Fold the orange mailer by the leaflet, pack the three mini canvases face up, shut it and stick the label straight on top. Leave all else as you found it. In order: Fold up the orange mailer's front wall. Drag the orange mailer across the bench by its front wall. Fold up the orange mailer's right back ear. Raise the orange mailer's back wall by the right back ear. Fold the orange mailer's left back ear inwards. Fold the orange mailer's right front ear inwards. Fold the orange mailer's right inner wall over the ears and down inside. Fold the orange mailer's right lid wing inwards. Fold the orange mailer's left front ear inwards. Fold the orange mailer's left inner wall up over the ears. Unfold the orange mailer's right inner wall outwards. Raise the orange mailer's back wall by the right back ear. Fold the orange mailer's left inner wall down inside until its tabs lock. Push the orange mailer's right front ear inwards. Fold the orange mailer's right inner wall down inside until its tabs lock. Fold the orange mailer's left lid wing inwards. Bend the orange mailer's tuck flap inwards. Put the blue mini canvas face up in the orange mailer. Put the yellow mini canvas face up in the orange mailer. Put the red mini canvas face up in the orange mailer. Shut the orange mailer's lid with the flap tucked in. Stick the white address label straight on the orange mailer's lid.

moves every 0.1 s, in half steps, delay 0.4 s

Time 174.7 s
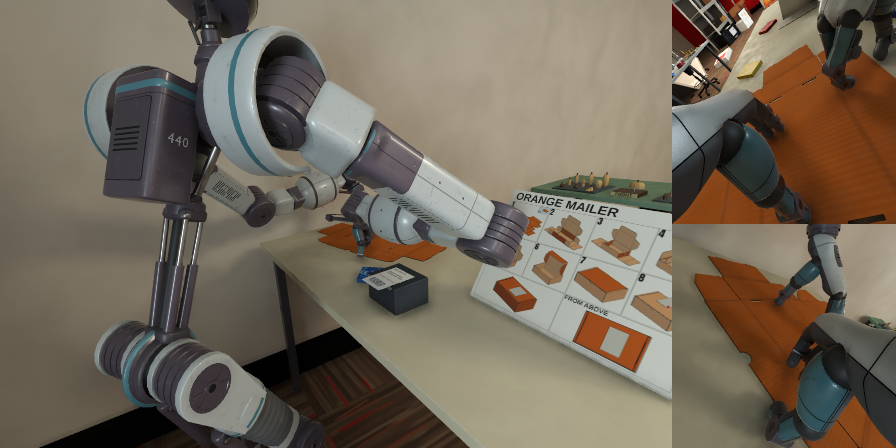C516 R518613547505599513530486594036t524519639i523596641m508554593e576560421 L529610594503600501421502561112t522507653i530376654m506375655e423563546

R508512509500500500500t497503499 Lt499496501m502493500
Rt497503499
R505506508500500500500t497504499
R512500511t496504499 Lm502494501
R517492515503500501500
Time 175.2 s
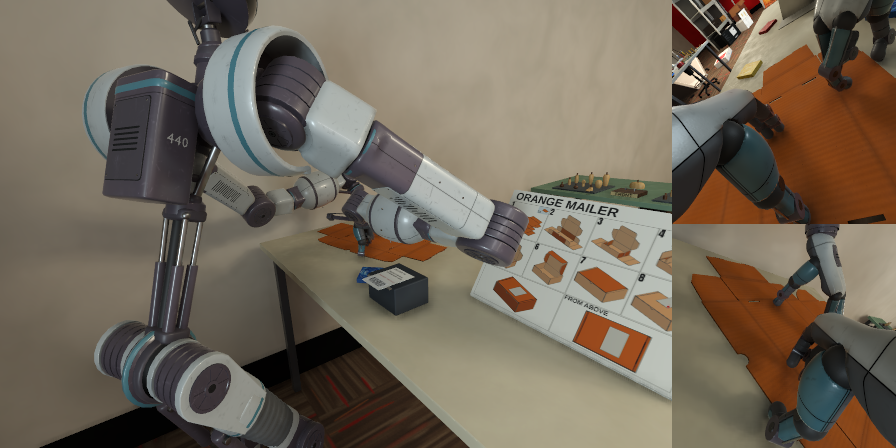C516 R518613548504599513530487594036t525519640i523596641m508554593e576559421 L529610594504600501421502561111t521507653i530376654m506375655e423563546

R519484518t496505498
R519480518502500499500
R522474519507500496500t494508497
R524470518516500495500t493509496
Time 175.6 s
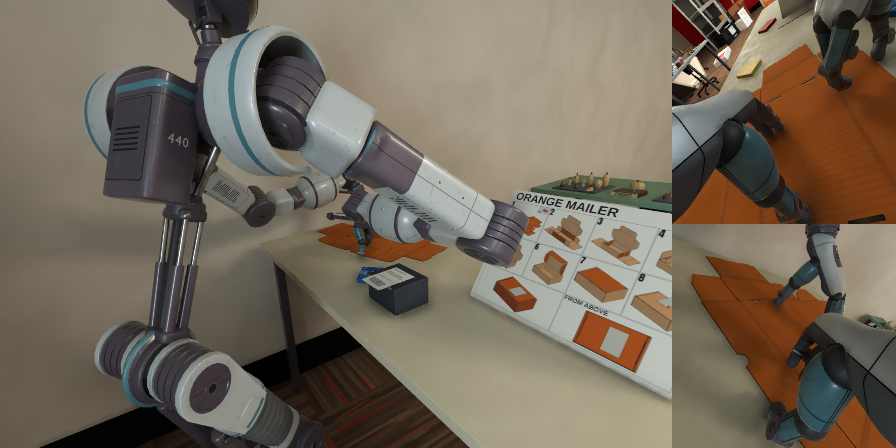C516 R518613548504599513530487594037t525518640i523596641m508554593e576559422 L529610594503600501421502561112t522507653i530376654m506375654e423563546

R524474518519502492500t493510495 L495560496m503495502
R524480518519506492500t493511494 L495560496m504495502
R522488519519508492500t493512494e496508486
R523492521521508491500t494512494e496510486 Lt500497501m505496502
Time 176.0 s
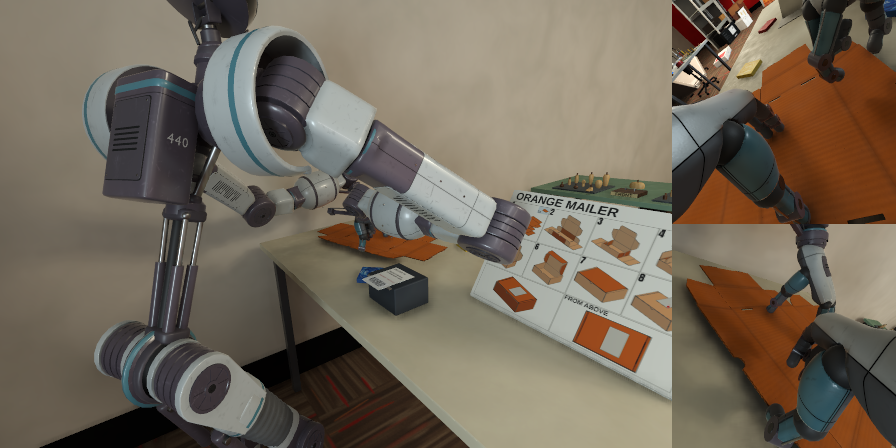C516 R520607549505599516531483594039t526516641i523596641m508554593e577558421 L530610594503600501421502561111t521507653i530376654m505375654e423563546

R527494523521508491500
R527500523521508491500 L496562498m505497502
R524504522521510491500 Lt501497500m505498501
R522506519521510491500t499501501 L494562499t501497500
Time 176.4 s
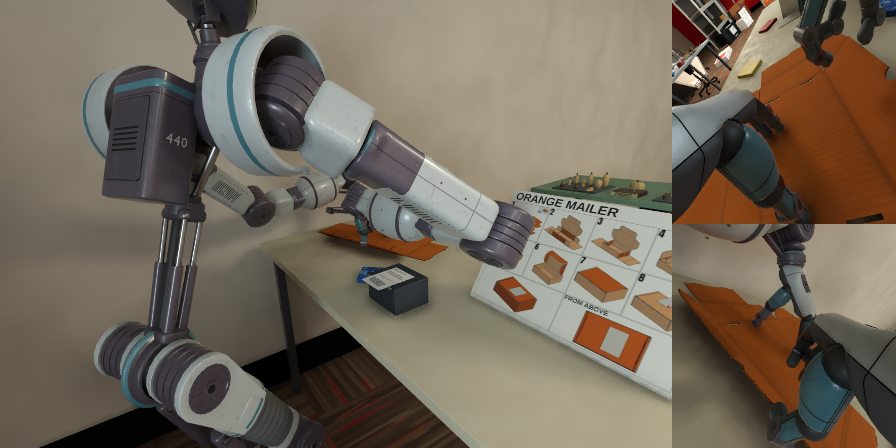C516 R521601549510595528533470589035t522520639i523596641m508554593e577559418 L529610593503600501421502561112t520507653i530376654m504374654e423563545

R525504520523512487500t500499503
R529504522525514486500t500498504 Lm504499502
R534506526519516490500t499496505e478524500 Lt501496501m504500502
R537510531514518493500t501494505e482520512
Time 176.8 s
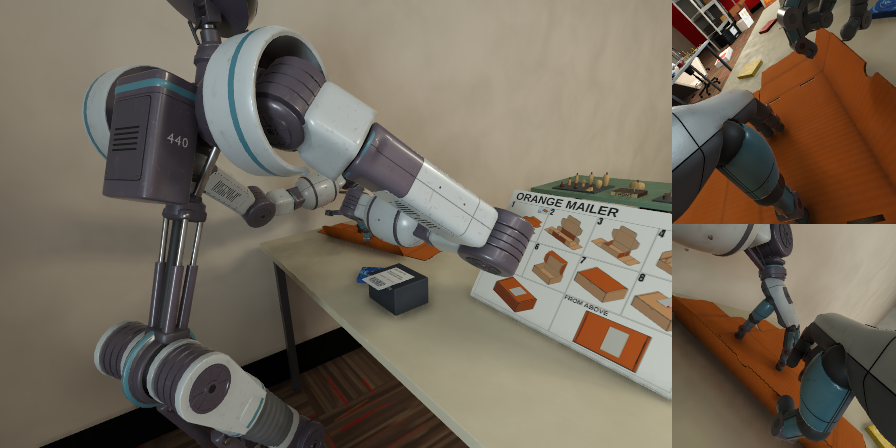C516 R525597552517590539537457582027t519527633i523596641m508554593e575562415 L530610593504600501421502561113t521508653i530376654m506374654e423563545

R539516534505518497500t501492505 Lt501495501m504501502
R537524535497518502500t501490505 Lt501494502m503501503
R539526534492520505500t502487505 Lm503501503
R536526534488520508500t501487504 Lt502493502m503502503
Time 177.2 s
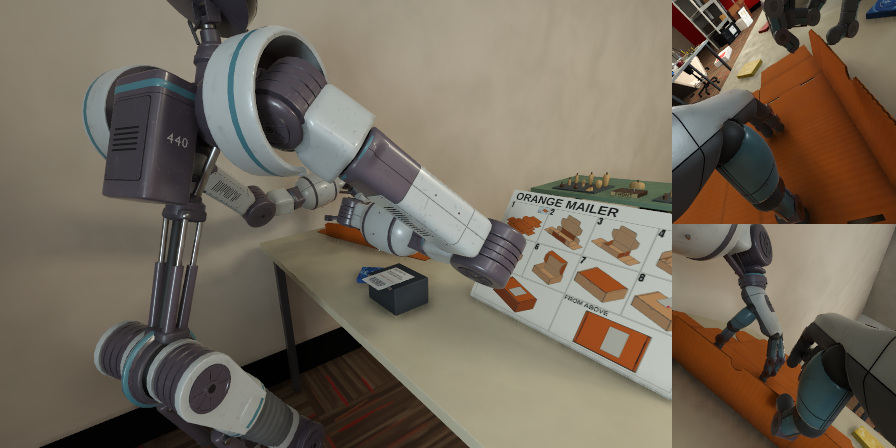C516 R529594555528582549541443571026t521529635i523596641m508554593e571567414 L530610593503600501421502561114t521508653i530376654m506373654e423563545

R537516535485520510500t500494501 Lt501492502
R537520535483520514500t500499500e487500549 Lm503502503
R534528530482520516500t499501499 Lm503503503
R532530527482518516500t500503499 Lt501493501
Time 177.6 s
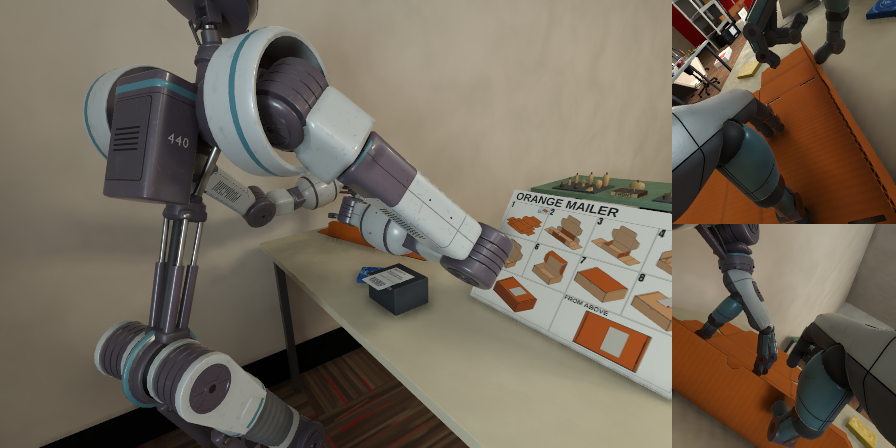C516 R536597559533584543552446566036t522518639i523596641m508554593e567570420 L530610593503600501421502561113t521508653i530376654m506374654e423563546

R525532524484512515500t500504499
R521532522487504513500t500504499 Lm502504502
R515524516491502508500t501505499
Lm502505502
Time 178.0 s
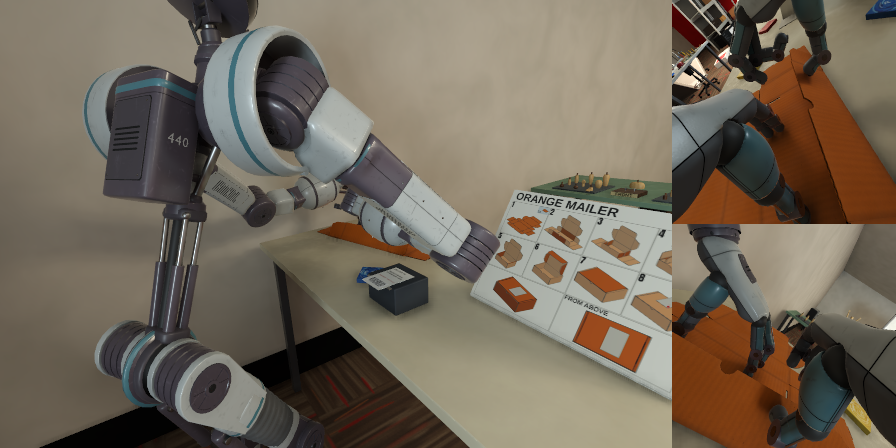C516 R542600564528592528566460564039t522516639i523596641m508554593e564571429 L530610594504600501421502562113t522508654i530376654m506374654e423563546

Rt502505499
Rt502505499
Rt502505499 Lt502491502m503505502
R513516513t502505499 L493560500m503506502
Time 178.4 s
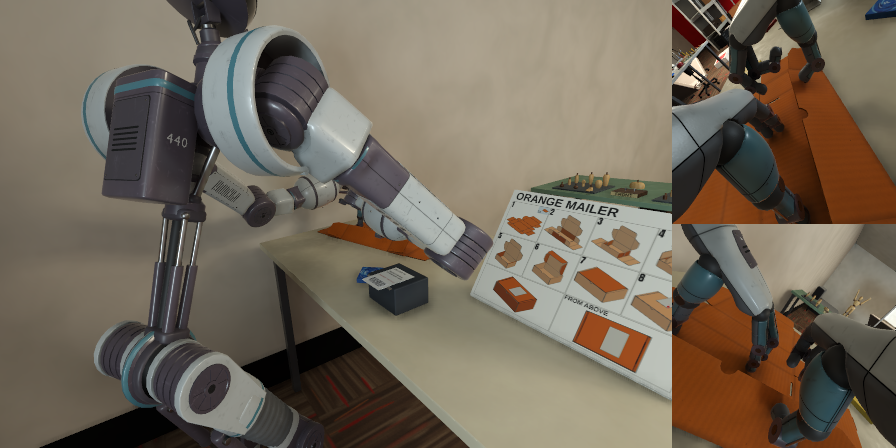C516 R543603565521596519571471564037t521518639i523596641m508554593e563571433 L530610593504600501421502562113t521508653i530376654m505374654e423563545

Rt502505499 Lt502490502
Rt503505499 Lm504507503
Rt503504499 Lt503489503
Lt503488503
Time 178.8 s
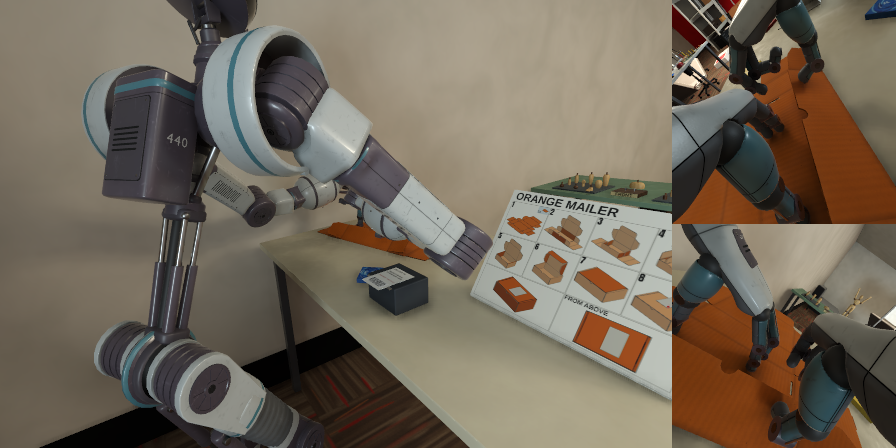C516 R543603565521596519571472564035t522520639i523596641m508554593e563571433 L530610593504600501421502562113t521509653i530376654m505374654e423563545

Lm504508503
hold
hold
R510520512 Lm503509502
R512524511 Lm503510502
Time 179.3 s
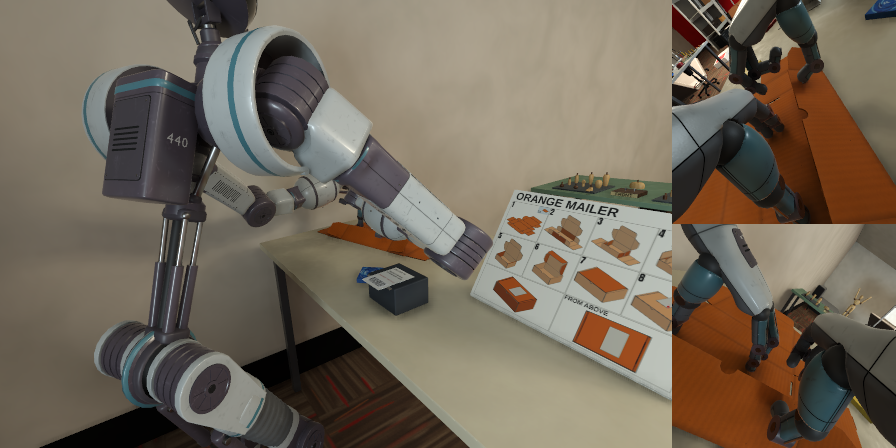C516 R543603565521596519571472564034t523520638i523596641m508554593e563571433 L530610593504600501421502562113t521508653i530376654m506374654e424563546

R512524511
Rt502503500 Lt502490502
Lm504510503
Lm504511503
hold
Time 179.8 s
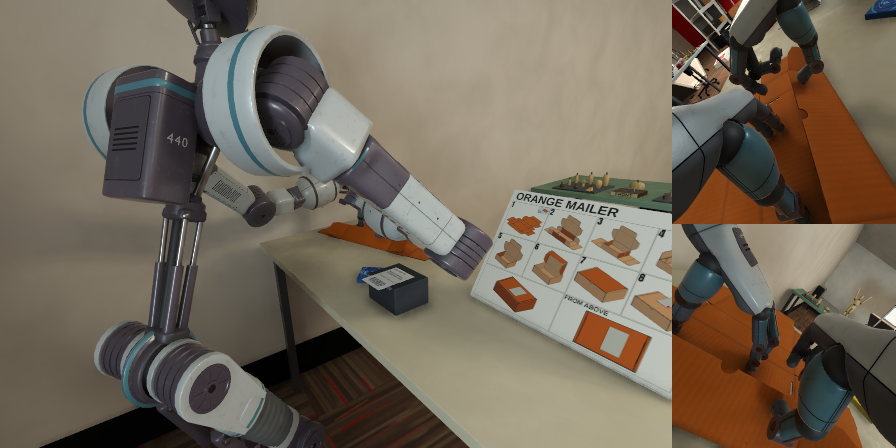C516 R543603565521596519571472564033t523521637i523596641m508554593e563571433 L530610593504600501421502562113t521508653i530376654m506374654e424563546

R512518511 Lm504511502
R508502509 Lt502490502
R505484504e510490501 Lt502491502m504512502
R502458499e516484502 Lt502490502
R498440494e517480503
R503430493e518480505
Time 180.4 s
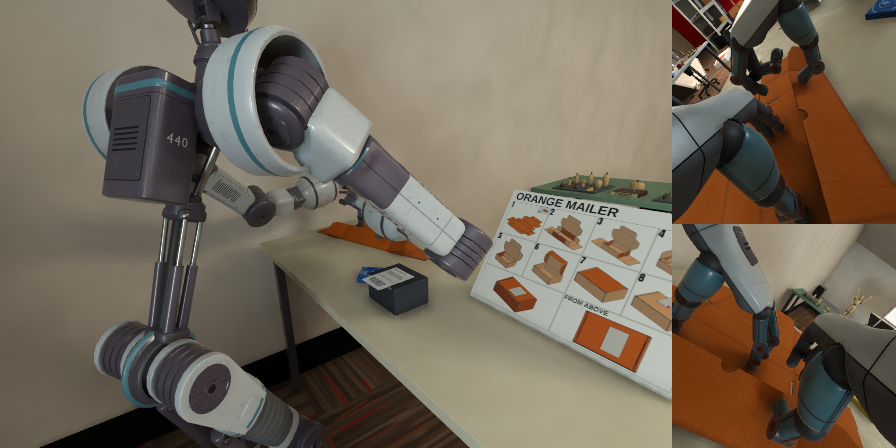C516 R543603565521596519571472564033t523522637i523596641m508554593e562571433 L530610593504600501421502562113t521508653i530376654m506374654e424563545

R516434495500496500500t499499501e523474502 Lm502512503
R535448491497486502500t499497501e541464478 Lt500489502
R551464486492474505500t499497501
R555480485490468507500
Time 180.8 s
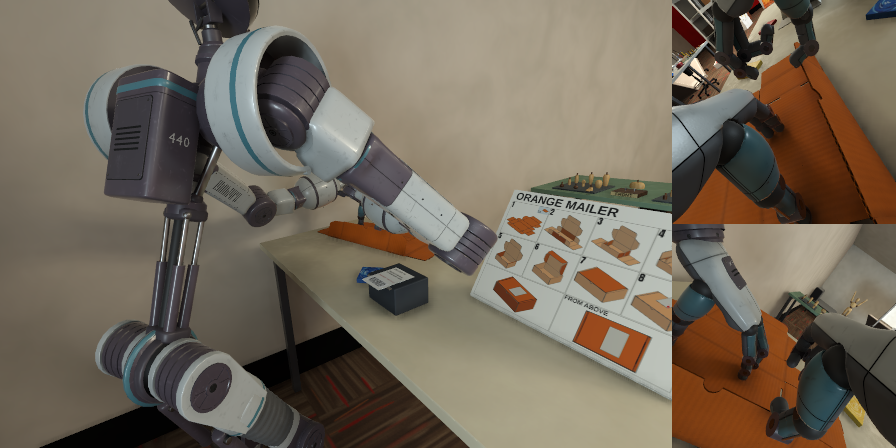C516 R543593563522596520571470564031t525524637i523596641m508554593e565569434 L530610593504600501421502562114t523509653i530376654m507375654e424563546

R548488490491466508500 Lm502513503
R536498493491464508500 Lt500489502
R525500498491466508500
R516504502494478506500 Lt500488502
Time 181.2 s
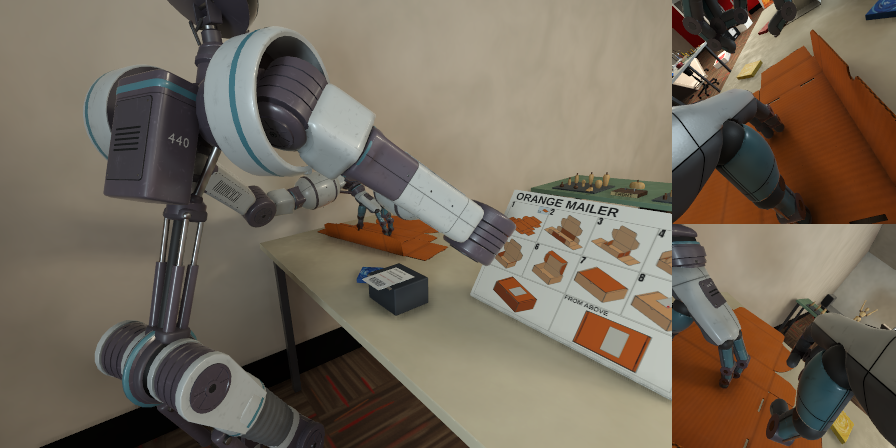C516 R550582560518596519563474573033t524521638i523596641m508554593e572562430 L530610593504600501421502562114t522509653i530376654m506375654e424563546

Lm502513502
Lt499488502
hold
L490560499t499487503
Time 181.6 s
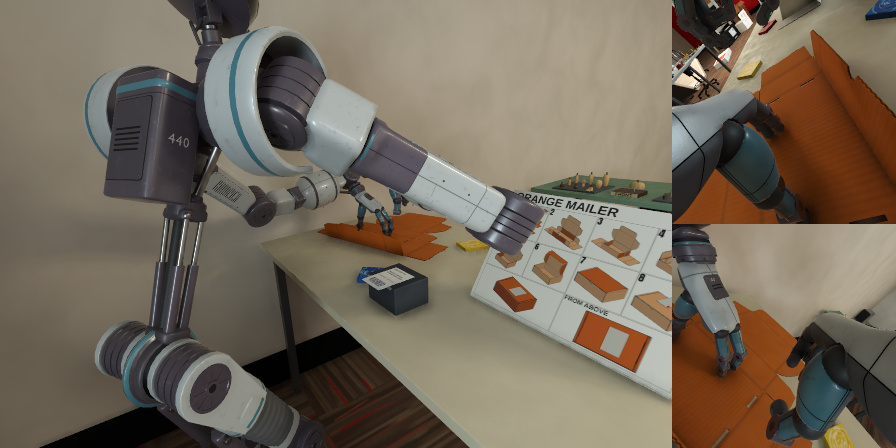C516 R556580557510598517545481587034t524521639i523596641m508554593e581553420 L530610593504600501421502562114t522509653i530376654m506375654e424563546

Lt499486503
R503508508 Lt499485503m502513503
Lt499484503
hold
Lm502514503
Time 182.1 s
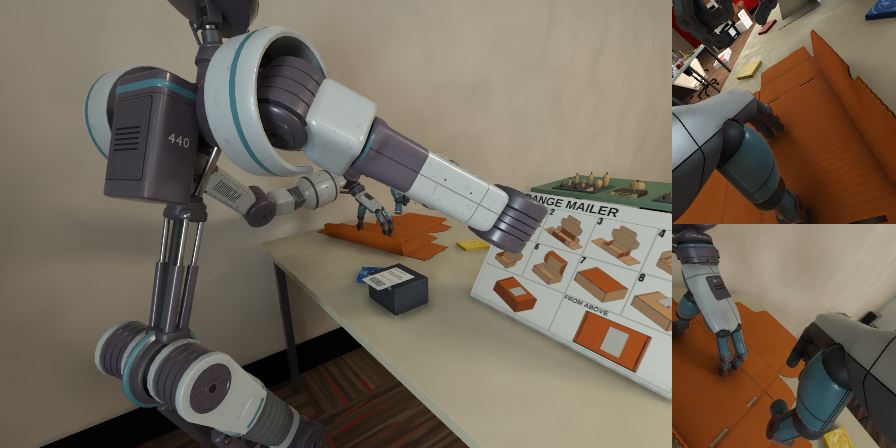C516 R556580557508598517544481588034t524521639i523596641m508554593e582551419 L530610593504600501421502562114t522510653i530376654m506375654e424563546

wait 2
R509504506498482501500 L489542498t500488502i500497500m502511503
R517504503496462501500e528458470 L488522496
R528500496496452501500e536442460 L488494493497492507500t501489502
R533496488497450502500 L489464490498478504500t502493502i500504501m502506501
R534494483498450501500 L486436490500462500500t501500499i500508500m499499498
